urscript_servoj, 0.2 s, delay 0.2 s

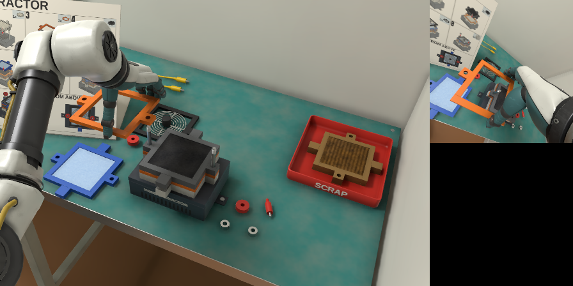R joints -5 43 122 31 -74 22, 421 -360 191, 0 0 -100, 100 -1 0, 96, tips 15 -19 120, 22 111 121, 4 111 123, -12 111 120, -28 103 103. Torso joints 451. Base. Camera -126 -735 733, 68 25 -69, 39 -92 6
servoj([-0.0889, 0.7446, 2.1337, 0.5436, -1.2953, 0.3922])
rq_move(0)
set_thumb([0.015, -0.019, 0.120])
set_index([0.022, 0.111, 0.121])
set_middle([0.004, 0.111, 0.123])
set_ring([-0.012, 0.111, 0.120])
set_little([-0.028, 0.103, 0.103])
set_torso([0.451])
set_base([0.000, 0.000, 0.0000])

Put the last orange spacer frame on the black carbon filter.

servoj([-0.0923, 1.0124, 1.8789, 0.8407, -1.0093, 0.3076])
set_thumb([0.013, -0.004, 0.123])
set_index([0.022, 0.097, 0.125])
set_middle([0.004, 0.104, 0.124])
set_ring([-0.012, 0.104, 0.122])
set_base([0.000, 0.000, -0.0005])
